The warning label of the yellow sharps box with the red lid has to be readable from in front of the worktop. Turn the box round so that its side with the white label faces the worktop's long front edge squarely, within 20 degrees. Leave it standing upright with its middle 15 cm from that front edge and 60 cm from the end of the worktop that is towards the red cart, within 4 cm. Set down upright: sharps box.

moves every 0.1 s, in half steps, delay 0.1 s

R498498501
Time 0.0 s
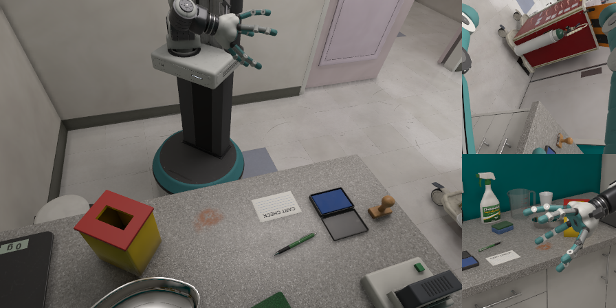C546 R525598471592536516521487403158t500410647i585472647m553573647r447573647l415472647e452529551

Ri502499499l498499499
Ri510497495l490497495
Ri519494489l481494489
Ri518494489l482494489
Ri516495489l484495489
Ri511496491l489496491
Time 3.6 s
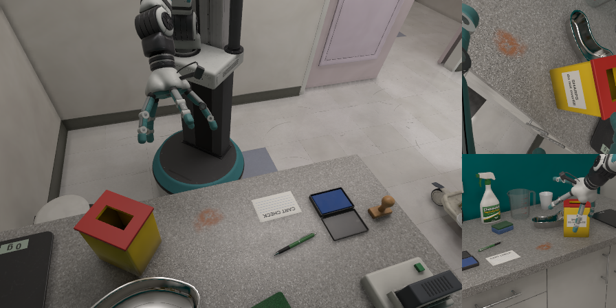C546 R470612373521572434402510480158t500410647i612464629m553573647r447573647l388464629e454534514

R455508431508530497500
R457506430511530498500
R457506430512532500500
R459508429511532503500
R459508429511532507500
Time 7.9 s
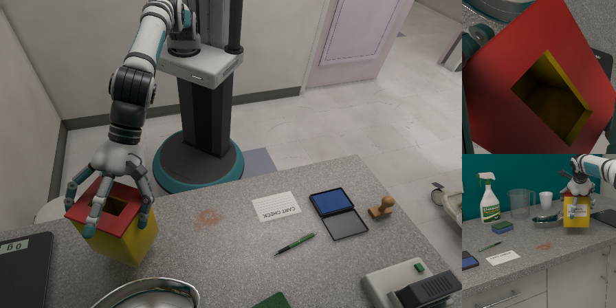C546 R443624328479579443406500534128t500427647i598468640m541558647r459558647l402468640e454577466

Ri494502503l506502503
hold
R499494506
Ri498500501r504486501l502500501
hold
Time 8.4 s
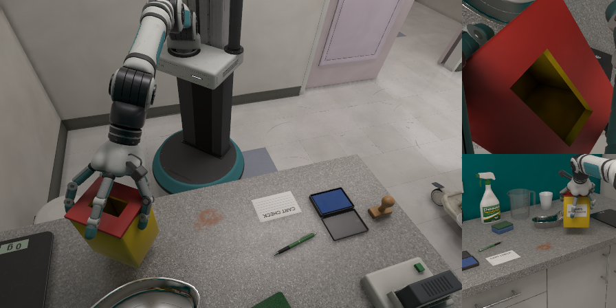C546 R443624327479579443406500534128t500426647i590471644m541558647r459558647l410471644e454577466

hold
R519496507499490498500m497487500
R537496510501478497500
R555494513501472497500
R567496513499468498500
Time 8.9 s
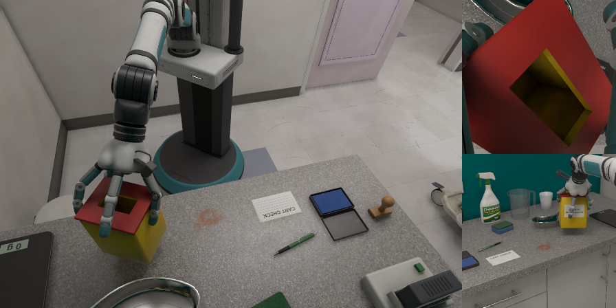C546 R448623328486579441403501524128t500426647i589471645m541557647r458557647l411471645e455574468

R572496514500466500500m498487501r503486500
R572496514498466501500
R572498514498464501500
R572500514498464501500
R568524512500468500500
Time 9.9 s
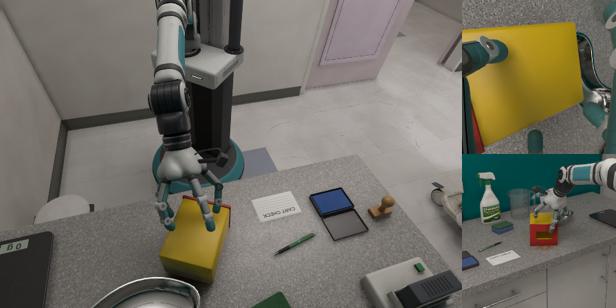C546 R483634333518579441405500470095t500443647i589471645m533544647r465543647l411470645e461569471

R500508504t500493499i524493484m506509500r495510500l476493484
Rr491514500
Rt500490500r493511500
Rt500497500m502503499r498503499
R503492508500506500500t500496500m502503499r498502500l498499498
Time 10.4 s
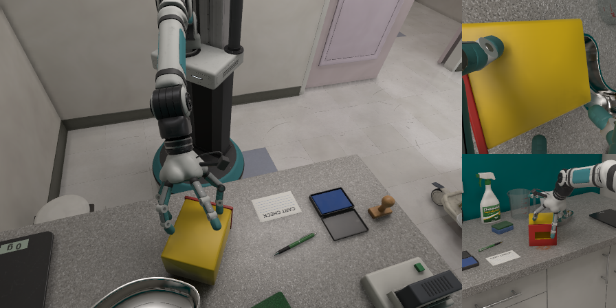C546 R483637333519579441405500470112t500437647i611464630m537551647r462553647l388464630e461570470

R505486516503514501500t500493500m504506500r497504500
R510482524504524500500t500490500m506508500r495507500
R513480529506530499500t500489500m507509500r494508500
R516484530507532500500t500489500m507509500r493509500
R516486530506534501500t500489500m507509500r493509500
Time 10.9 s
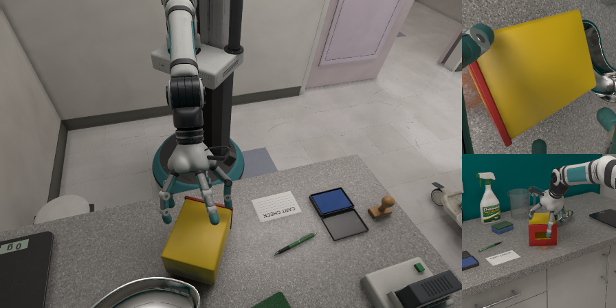C546 R485633338508581442401501489134t500424647i612464629m544560647r456560647l387463629e464565474

R514490531507534500500t500489500m506509500r493509500
R513490529507534500500t500492500m505508500r494508500
R511494526506530501500t500495500
R509496523504524500500
R507496515503516501500
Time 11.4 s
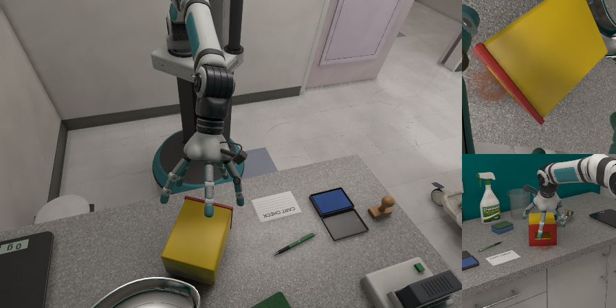C546 R489632345490584447402500519158t500410647i612464629m553573647r447573647l387463629e470563476

hold
hold
hold
R499518491
R497542476
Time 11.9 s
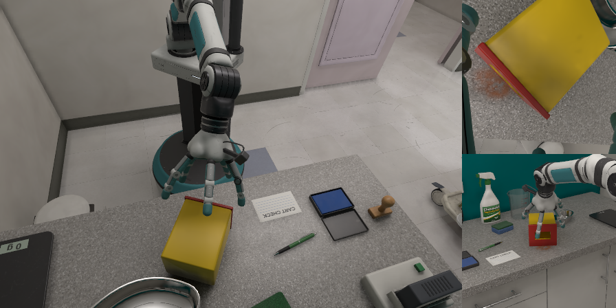C546 R489632346487585448403500524158t500410647i612464629m553573647r447573647l387463629e471564476

R495558465
R494558464
R494550471
R494540478t500502500m499498500r501498500
R493526485t500505500m497495500r503495500
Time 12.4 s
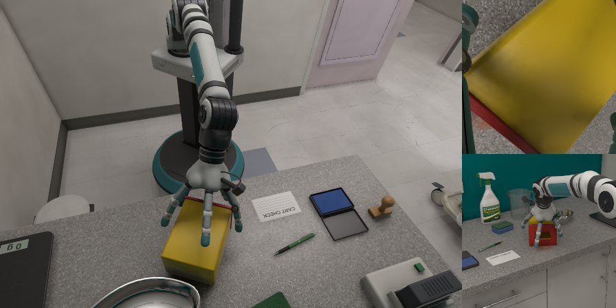C546 R488647337487585449403500524158t500410647i612464629m553573647r447573647l387463629e472577468

R495516491t500508500m495493500r505493500
R498506497t500510500m495492500r506492500
Rt500510500m494492500r506492500
Rt500508499m494492499r506492499
Rt500506499m494492499r506492499
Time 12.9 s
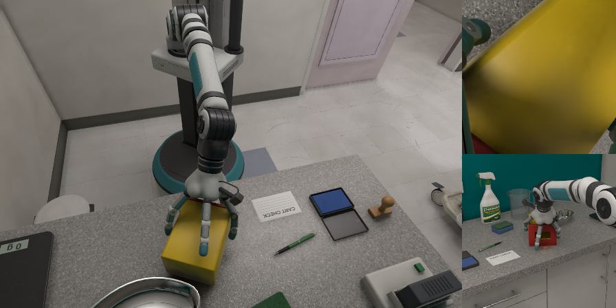C546 R487651334487585448403500524136t500424647i612464629m545562647r455561647l387463629e472583465

Rt500503500m501502500r506492500
Rt500503502i498500502m498496501r502497501l502501502
R499486506t500512503i494502505m493489502r505492502l506502505
R498470508t500519502m488484501r508487501
R499442522i494502505m490485501r509486501l506502505
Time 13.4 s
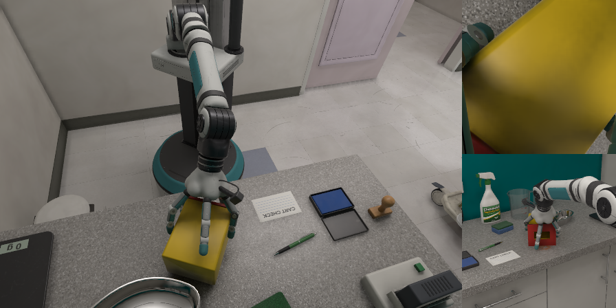C546 R487650335487585448403500524128t500426648i609465633m541559647r459557647l391465632e472582465

R499424533t500522499i494502505m489481499r511482499l506502505
R500442526i494502505m490480499l506502505
Ri494502504l506502504
R498500501t500521500i494502504m491481499l506502504
Ri495502503r509483500l507502504
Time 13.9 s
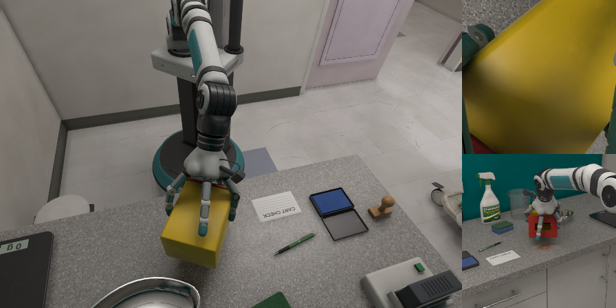C546 R487639339487585448403500523126t500427647i600468640m540558647r460556647l400468639e471573470

Ri494502503m491481500l507502504
R499494506
R499494506499496503500i495501502r509482500l505502503
R499492506503490508500i495501502m492481500l504501502
R499488506505484516500
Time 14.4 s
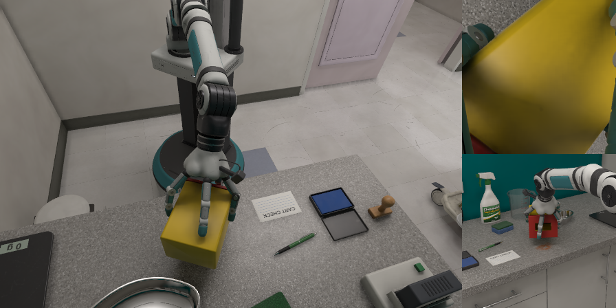C546 R487638339487585448402498521126t500426647i592470644m541558647r459556647l408470644e471573470

R499484506506478522500
R499482506506474525500t500523501m492481500r508482500l501501500
R499482506506474525500
R497482507509474525500
R499482506509474525500t500522500r507483499
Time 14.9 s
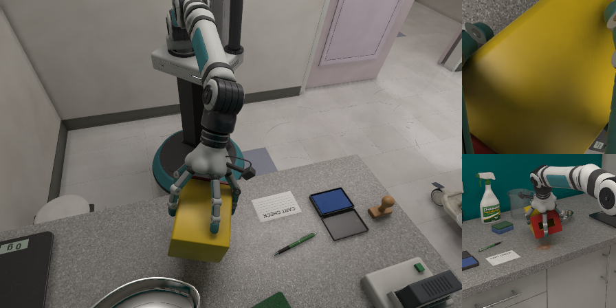C546 R487635340480584450403476499126t500426647i589471645m541557647r460555647l411471645e473574470

R499484506508474524500
R500484507508474524500
R497482507509474525500
R497484507509476525500m493481500r506482500
R497486507510476524500
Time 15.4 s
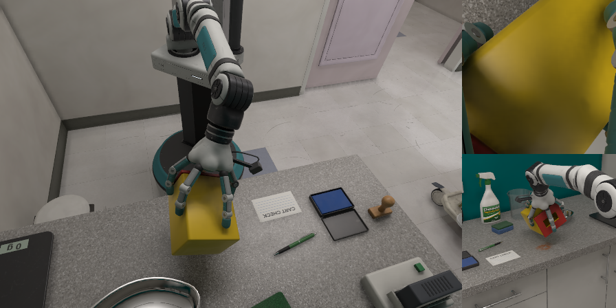C546 R486631340472583451415455472126t500425647i589471645m541557647r459555647l411471645e475576469

R499484506510476524500
R499486506510474524500
R500488507510474524500m494481499
R498488508511476526500
R497488507511476526500
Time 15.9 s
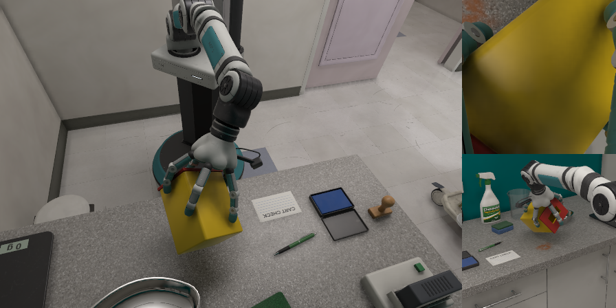C546 R486628341465580452437442449126t500425647i589471645m541556647r459554647l411471645e477578469

R497488507510476524500m495481500r505483500
R497490507512476523500
R498490508513478525500
R500490507513478525500
R500490507513476525500r504482499
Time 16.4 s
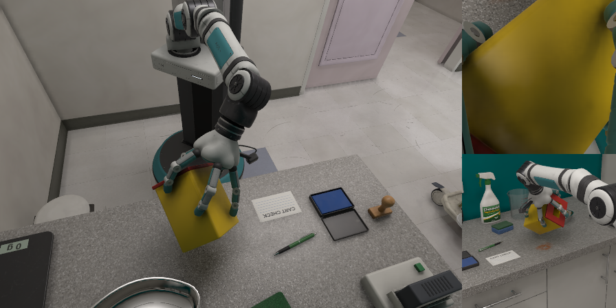C546 R485626342457577453465437430126t500425647i589471645m542556647r459554647l411471645e479580469

R497490507513476525500
R497492507513478525500
R497496507513478525500
R498498508516478526500
R498496508516478526500
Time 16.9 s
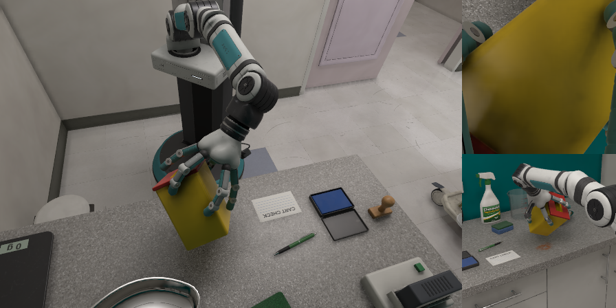C546 R485625342449572452497443418126t500424647i589471645m542556647r459554647l411471645e481581469

R500500507516478526500
R498502508516478526500m496481499r503482499
R497504507516480526500
R497504507516480526500
R497510507516480526500
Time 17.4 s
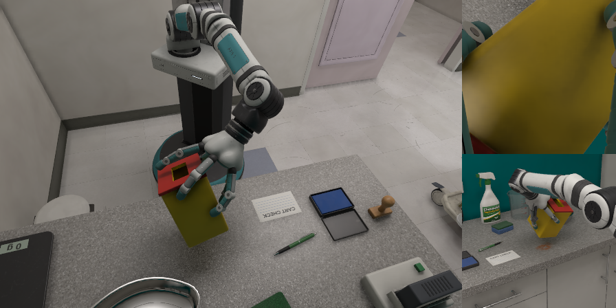C546 R484626343442566452527460413126t500424646i589471645m542555647r459554647l411471645e483582469

R498510508516480526500
R498512508516480526500
R498514508516482526500r502481499
R499520506517482524500
R499530506517484524500
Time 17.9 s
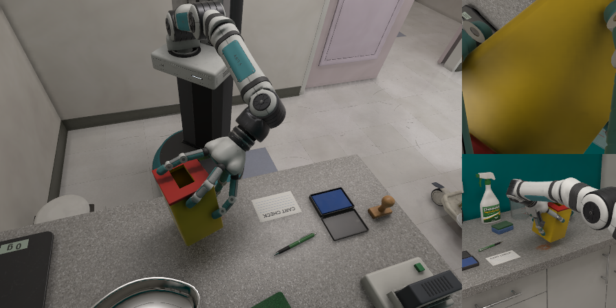C546 R484630344436559450551483415126t500424646i589471645m542555647r459554647l411471645e484582470

R497536507513486520500
R499536506509490515500m497480499r502481499
R499528506505494509500
R499524506502498503500
R498512504
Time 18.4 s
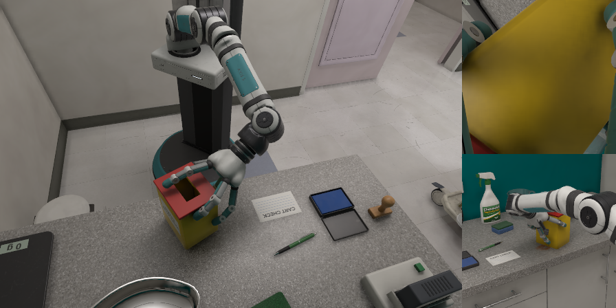C546 R484640345433554449560500420126t500424646i589471645m542555647r459554647l411471645e486585469

R498504504
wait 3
Rt500512501m498491500r502492500
Rt500499500m500500501r500500501
Rm501500500r499500500
R499498503m501500500r499500500
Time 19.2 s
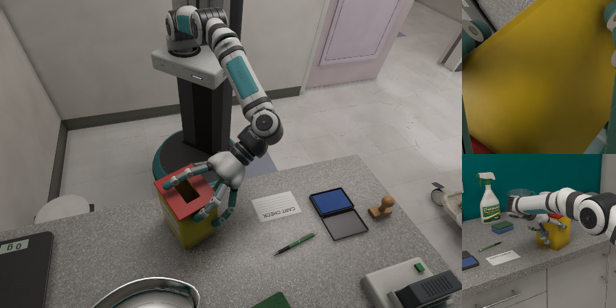C546 R483641345433554450560500420129t500423646i589471645m542556647r459555647l411471645e486586468

Rt500500501m501500500r499500500
Rt500499500i502500499m501501500r498501500l498499499
Rt500495500i503499499m504505500r496504500l497499499
Rt500491500i513496493m508511499r491511499l489496494
Rt500489500i516495490m508512499r491513499l487495492
Rt500494500i515495490r495510499l487496492
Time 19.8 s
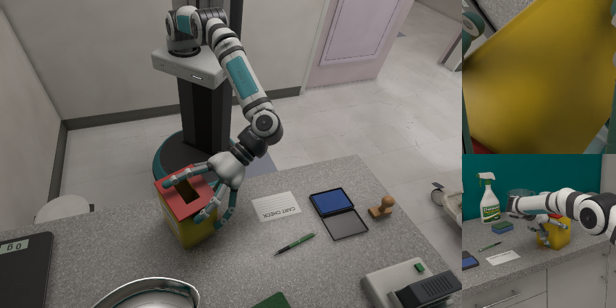C546 R484641345433554449560500420148t500414646i597468641m548564647r452563647l404469642e486586468

Ri511496492m502504500l488496491
Ri507498494r500501500l491497493
Rl494498495
Ri503499497m499500500
Ri502499498
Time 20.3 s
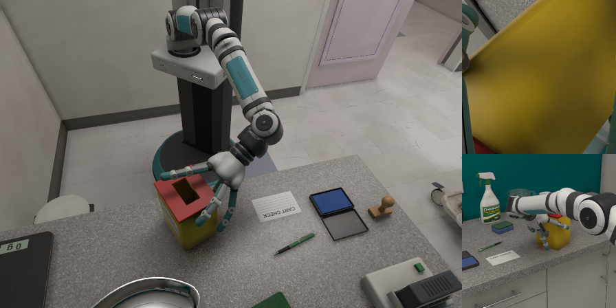C546 R484641345433554449560500420158t500410646i610464632m551570646r449570646l388464630e486586469

Rl499500499
Ri504499496
R503494508m502503500r498503500
R510488513l498499498
R524476520
R539466532
R544458541500500496500l500500499
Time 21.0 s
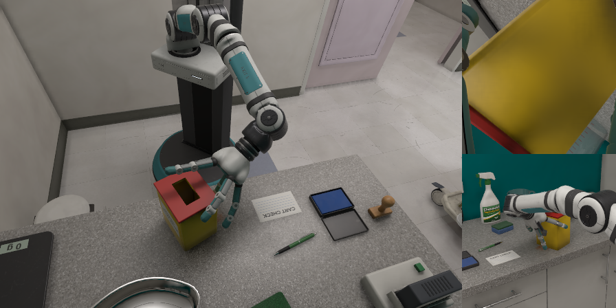C546 R487638347433554449560500420158t500410646i611464631m553573646r447573646l387463629e487584470

R537454541496502486500
R525456536491506477500l499500499
R512460530488508470500l498499498
R499466524491508466500
R487470517490508464500l497499497
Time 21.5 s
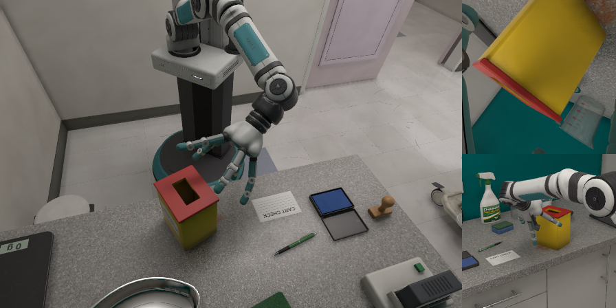C546 R495627356442562448555483418158t500410646i611464631m553573646r447573646l389464631e487570478

R482478513490510464500
R479482511491510463500
R476484508491510463500
R474484507492510465500
R474486507494512464500
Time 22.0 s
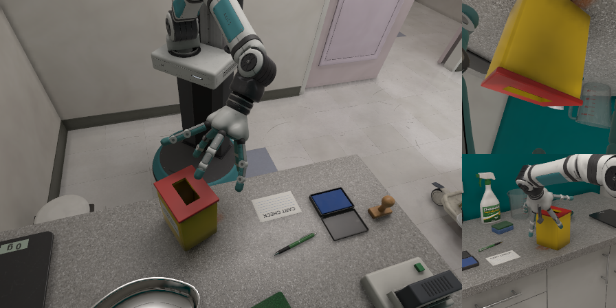C546 R490623359461574446538459417158t500410646i611464631m553573646r447573646l389464631e478557485

R474486507494512464500
R472488508495512465500
R472490508497512464500
R474490507497512464500
R471490506497512464500
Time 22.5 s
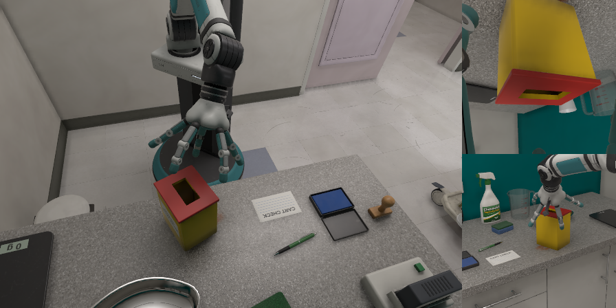C546 R484621360481582446511447416158t500410646i611464631m553573646r447573646l389464631e469550490

R471492506498512463500t500504500i502499498m498497500r503497500l498499498
R471494506498512463500t500506500m497495500r503495500
R470496505500512465500t500505500m497496500r503496500
R472496503501512464500t500504500m497496500r502496500l499500499
R472500503503514463500t500504501i501500499m497496501r503496501l500501500
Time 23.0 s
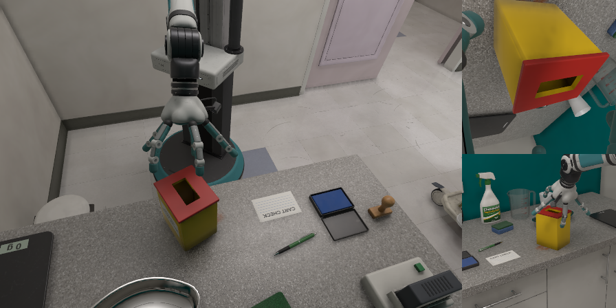C546 R477619360503584446483447417153t500416646i611464631m550568647r450568647l387463629e461546493

R472500503504514465500t500499500i502500498m500499500r501499500l500500499
R472500503504512465500t500499500m500499500r501499500
R472502503504512465500t500507502i500500499m496494502r505494502l499499499
R472504503506512464500t500501500i502499498m500500499r500501500l497499497
R473504502507512465500m501502499
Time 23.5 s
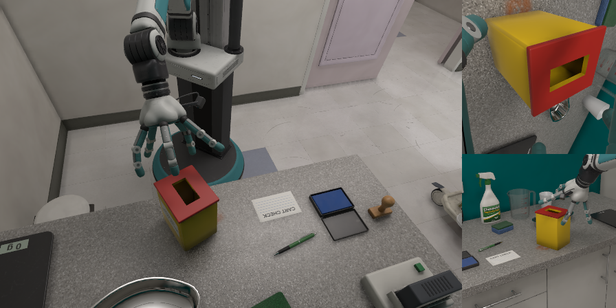C546 R470620360525582448456461419141t500421648i609465633m546563648r454563648l391464632e454546493

R473506502507512465500i502499498m502503499l497499497
R473506502508512464500i504499496l496499496
R474506504508510464500i503499497
R475508501509510466500
R475508501511510465500
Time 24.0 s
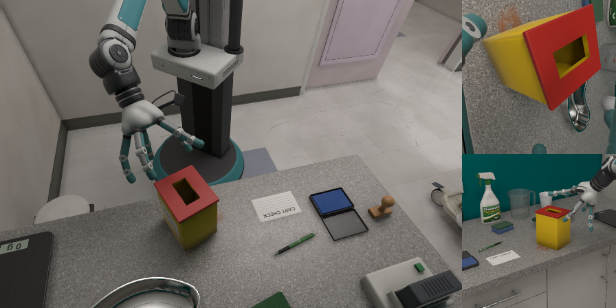C546 R464623360546574450438486422148t500418647i610464631m548566647r452566647l390464631e447548490

R476508503511510465500i503499497
R479508504511508468500
R482508502510506475500
R489504502507504484500
R497502502502502492500
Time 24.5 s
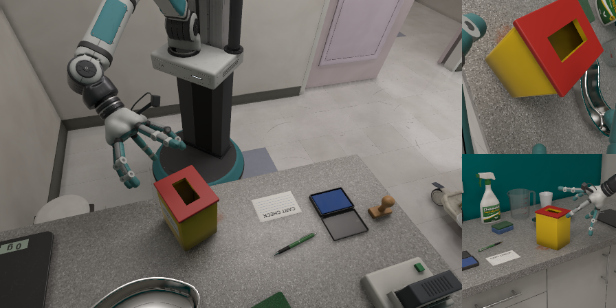C546 R458625360561564453432512428148t500418647i611464631m548566647r452566647l390464631e441553485

R499498503
hold
hold
R515514491
R534532479500502500500
R545544470
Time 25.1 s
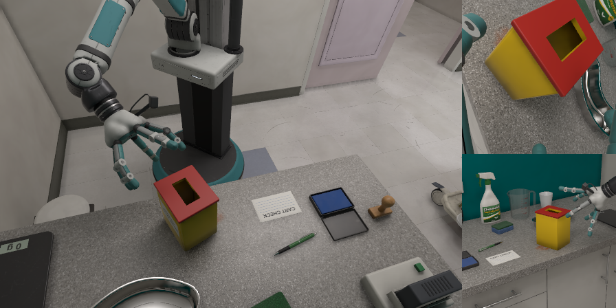C546 R460626359562563453432514428148t500418647i611464631m548566647r452566647l390464631e440555483

R546546467t500502500i501499498m499499500r500499500l498499498
R540542473t500505500m497496500r502496500
R530532479t500508500m495493500r504494500
R522518486t500510500i503499497m494492500r506492500
R514512492t500508500m494492500r506492500
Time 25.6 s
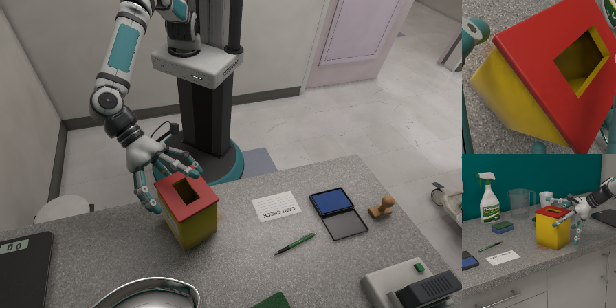C546 R471638351562563453432514428138t500423647i609464633m545562647r454563647l389464631e444563475

R506504499t500506500m493491500r506492500
R501500502t500505500m493491500r506491500
Rt500505500m493491500r506491500
Rt500501500m500499500r502497500
Rt500501501i502500498m498497500r501498500l499500499
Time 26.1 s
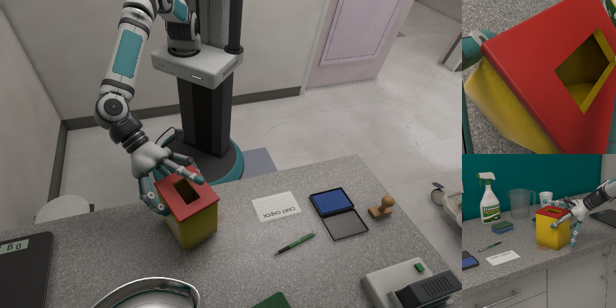C546 R473640349562563453431514429113t500433647i610464632m536551647r463551647l389464631e445565474

Rt500509501i499501501m495492500r504493500l502501502
R499494503t500515500i496501503m492488499r506489499l505502504
R499484503i495502504m493488499l507502506
R499474503t500516499i496501503m491484498r509484498l506502505
R499464503i498501501m493484498l506502505
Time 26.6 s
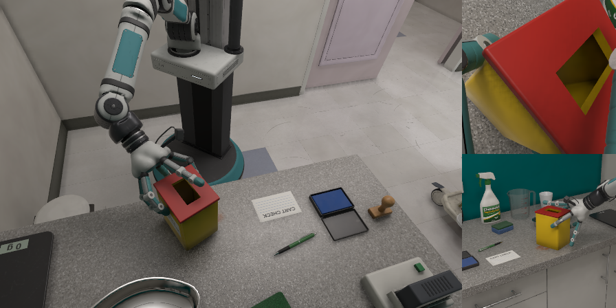C546 R473639349562563453431514429109t500436647i603466638m534550647r464551647l394466635e445564474

R499460503i499500500r508483498
R499472503m495485498
R499488503
R499494503
Ri504499497m496485498r506483498
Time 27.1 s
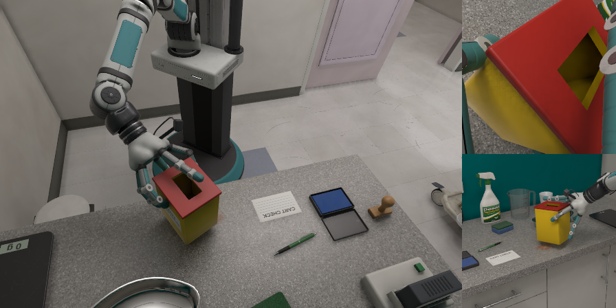C546 R473633349562563453431514429107t500436647i596469643m533549647r465551647l400467640e445563476

R500496504500502500500
R501496506499510498500
R506496506496520498500
R510496508496528498500
R511498510497534499500r505482498
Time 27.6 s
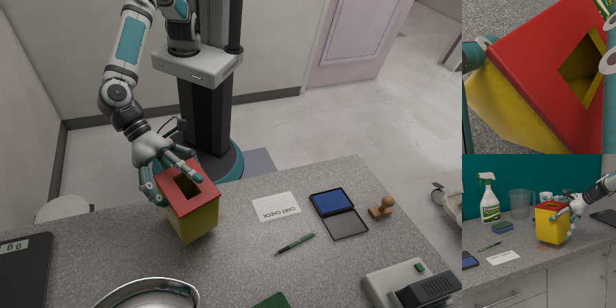C546 R474633349557562446424514436107t500436647i595469643m533548647r465550647l400467640e446559478

R511498507496538500500
R513498506494538499500
R514498508496536498500m497485498
R513498506496536498500
R514496503494538499500
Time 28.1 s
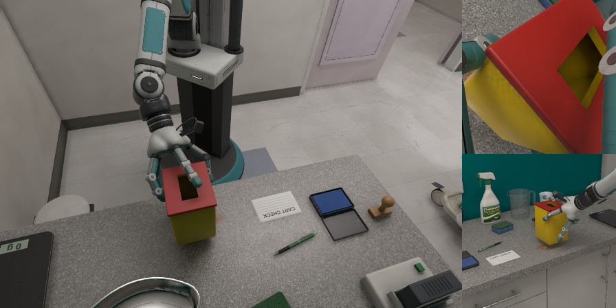C546 R477633350536559428407514465107t500436646i595469643m533548646r464550647l400467640e453551486

R515496502494538499500m498484498r504482498
R517498504497538499500
R515498502497538499500
R516494499498536501500
R515496498500536500500
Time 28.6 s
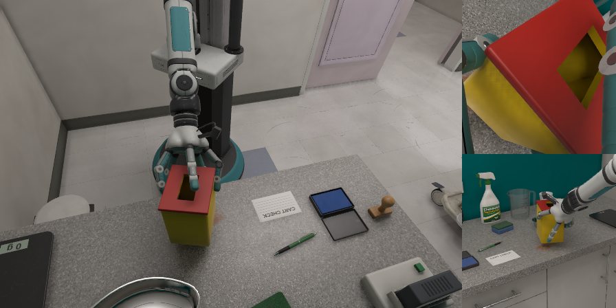C546 R480633349508556418401514500107t500435646i595469643m533548646r464550647l400467640e461548490

R515498498500538500500m499484498
R516498495501538502500
R516494495503536501500
R515496493503536501500
R515496493501538502500m500485498r503482498
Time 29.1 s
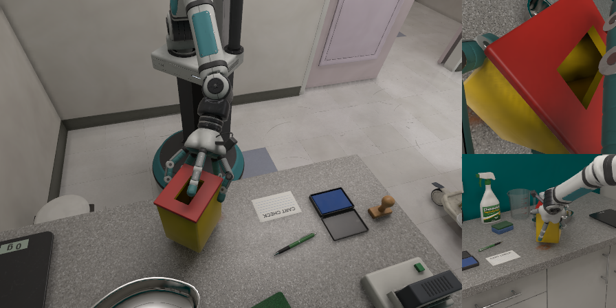C546 R484633348479558421407513535107t500435646i595469643m533548646r464549647l400467640e470553487

R515496493501538502500
R514494492500538500500
R513496490500538500500
R513498490501536502500
R512498488500536504500
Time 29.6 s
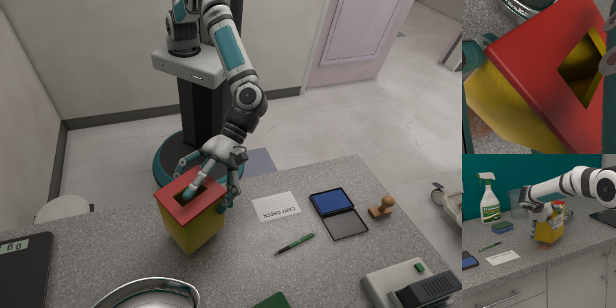C546 R487633345452560435426512566107t500435646i595469643m533548646r464549647l400467640e479565478

R510500489498532504500
R509502492497528502500m501485498r502482498
R504508495497524502500
R503522498498518501500
R503526501497510499500
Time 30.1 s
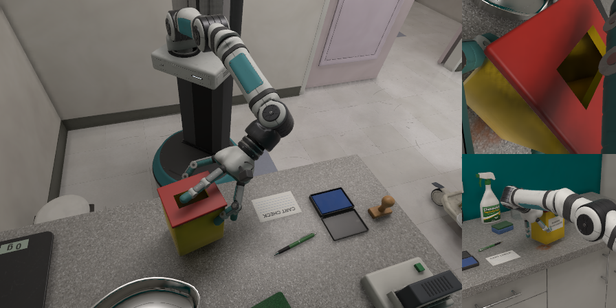C546 R489636342435558451446511583107t500435646i595469643m533548646r464549647l400467640e487591467

R499518503
R498506504t499516499m502485498
R499500506498500501500
hold
hold
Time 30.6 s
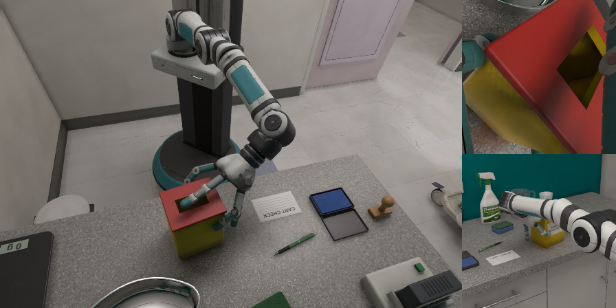C546 R490640342434558452449512585107t500435646i595469643m534547646r464549647l400467640e489600465

hold
hold
R496496505t499516500m503486499r501482498
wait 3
R497498507t499510500i503499498m499493499r503490499
Rt500502500i501500500m500498500r500497500
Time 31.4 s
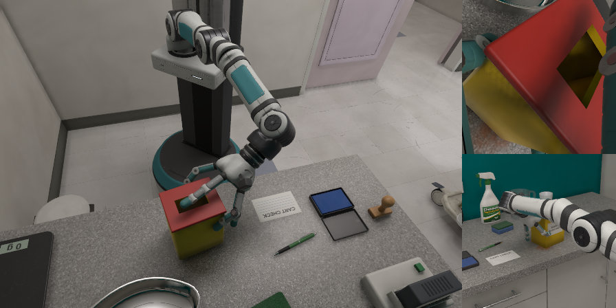C546 R489640342434558452449512585107t500435646i595469643m534547647r464549647l400467640e489600465

Rt500499500m501500500r499500500
R499498506500500500500m501500500r499500500
Rt500500501m501501500r499500500
Rt500500501i499500500m501501500r499501500
Rt500497500i503499498m504504500r496504500l498499498
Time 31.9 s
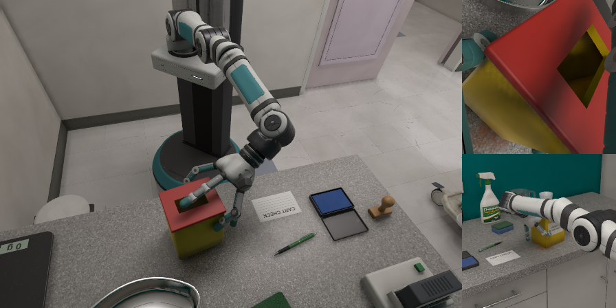C546 R489640342434558452449511585111t500432646i595469643m535549647r464551647l400467640e489599465

Rt500494500i509497494m507508500r493507500l494498495
Rt500492500i512496492m507509500r494507500l492498494
Rt500496500i512496491r497504500l491497492
Rt500501500i508497493l493498494
Rt500503500i507498494
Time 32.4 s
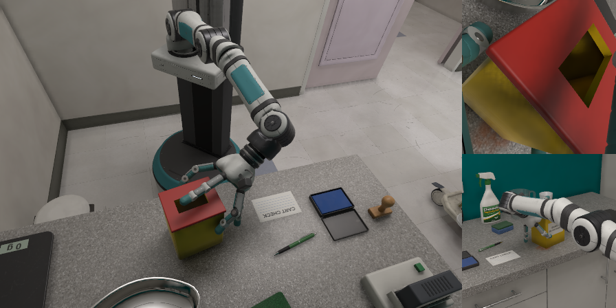C546 R489640342434558452449511585130t500425646i607465635m542558647r457558647l391465633e489599465

R500494504t500501500r500501500
R506490510t500497500m502503500r498504500l496499496
R516482518t500493500m504506500r496506500
R530466529500496500500t500492500m505507500r495507500l496499496
R543454539500490500500
